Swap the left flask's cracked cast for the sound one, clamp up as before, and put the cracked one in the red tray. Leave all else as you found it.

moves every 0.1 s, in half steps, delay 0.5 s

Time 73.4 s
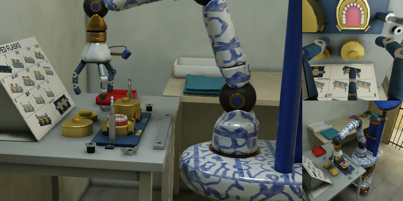C513 R463562569499600500440499420100t500442646i550529647m450529647e541488575

R510540499
hold
R500502500
hold
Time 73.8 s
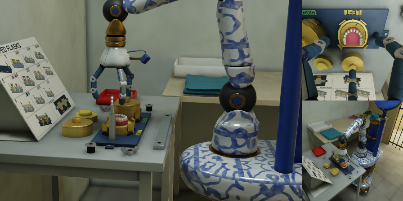C513 R475569567500600500439500421100t500442646i550529647m450529647e553485573

Rt500502500
R500510500t500508500i495497500m505497500
R498524499t500513500i491494500m510494500
R498532499498500499500t500510500i490494500m510494500
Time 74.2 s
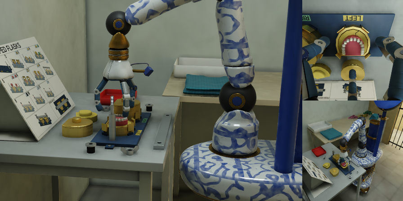C513 R477576567500600500439500421100t500442646i550529647m450529647e553485573

R500530500t500504500i491495500m509495500
R500526500t500504500i496498500m504498500
R501522498i496498500m504498500
R501514498t500512498i487492497m514492497
R500504500t500503500i495497499m505498499
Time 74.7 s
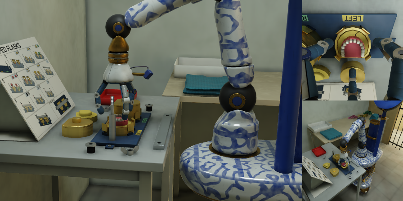C513 R477579567500600500439500421084t500452646i544525647m456525647e552485573

Rt500498500i502501500m498502500
hold
Ri505503501
Rt500500501i500500501m500500501
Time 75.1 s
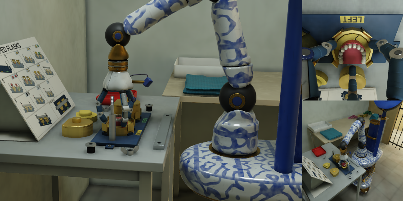C513 R477585567501600499439500421065t500459646i535520646m465520646e549486574

R500500500500498500500t500504500i496498500m504497500
Rm504497500
R501498503t500505500i495497500m504497500
Rt500504500i496497500m500500501
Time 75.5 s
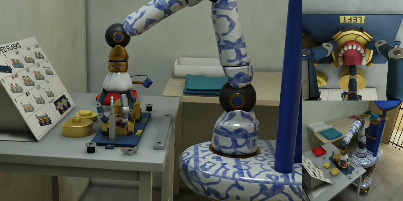C513 R477585567500600499439500421067t500458646i536521646m464521646e549486574

Rt500504500i496497500m499500500
Rt500505500i495497500
Ri498499500
R500500500t500501500m502499500
Rt500503499i494496498m507497499
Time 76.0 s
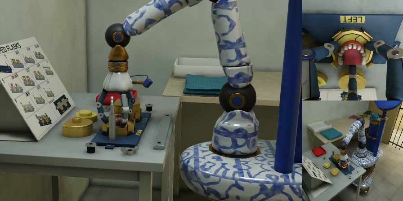C513 R477585567500600500440500420060t500462646i533519647m467519646e549486574

Rt500506498i490494496m510495497
Ri491494497m508496498
Rt500507498i491494497m507496498
hold
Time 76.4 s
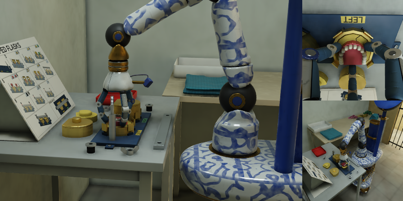C513 R477585567500600499440500420055t500466647i529517647m466519647e549486574

R498482499
R497452498
R492424495
R485404490
R476398482
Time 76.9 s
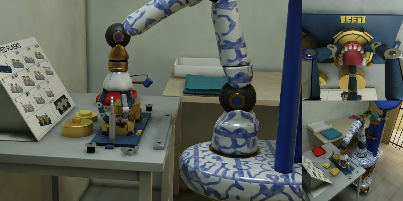C513 R477585567500600499440500420050t500467646i528516646m471517646e549486574

R464400475
R452440464
R440498457
R434546451
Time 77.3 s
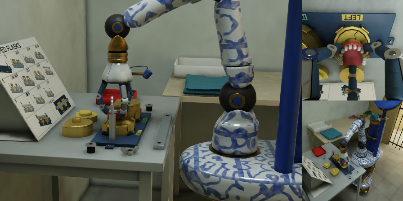C513 R476576566500600499440500420050t500467646i528516646m471517646e552485573

R436572452
R439582454
R441584455501502503500
R444588457i492493498
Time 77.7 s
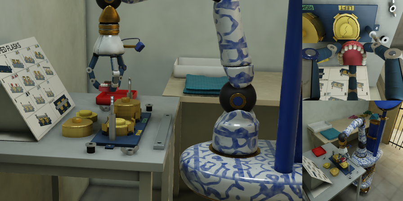C513 R469557561500600500440500420050t500467646i528516646m471517646e549486573

R450590463
R464582475
R481566485
R494546494
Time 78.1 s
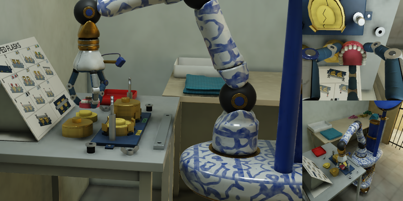C513 R455572550501600500440501420050t500467646i528516646m471517646e528494571

R498528499
R500514500
hold
R500502500
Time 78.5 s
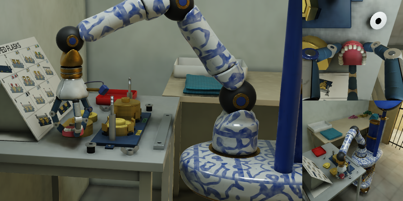C513 R446587543501600500439501421050t500467646i528516647m471517646e518500569

hold
Rm506497499
Rt500503500i496497499m503499500
Rt500499500i500500501m499500500
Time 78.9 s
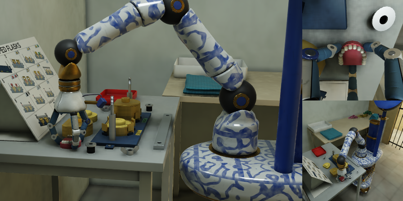C513 R445594542500600500439500421050t500467646i528516647m471517646e515502568

Ri501501500
Rt500499500i502501500m499501500
Rt500498500m498501500
Rt500497500i504502500m497502500
Rt500493500i509505500m494504500
Rt500495500i510506500m496503500
Ri509506500
Ri507505500
R500490500
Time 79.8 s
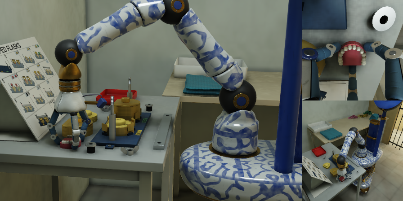C513 R445594542500600500439500421055t500463647i529516646m468518646e515502569

R500474500m499500501
R500466500i498499500
R500466500i496497500
R500476500
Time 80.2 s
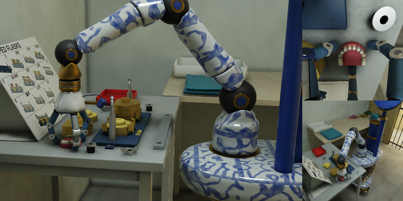C513 R445594542500600500439500421068t500459646i538522646m464521646e515502569

Ri497498500
hold
hold
hold
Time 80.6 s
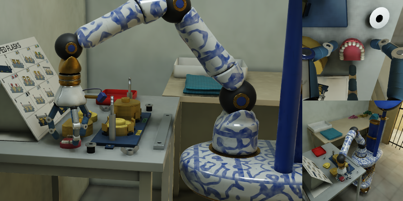C513 R445589542500600500439500421071t500459646i540523646m463521647e517501569

Rt500497501i502501501m498501500
Rt500486503i511506503m489507502
Rt500472503i523514503m477514503
Rt500468500i528517500m474515501
Rt500475497i523514497m477513497
Rt500486497
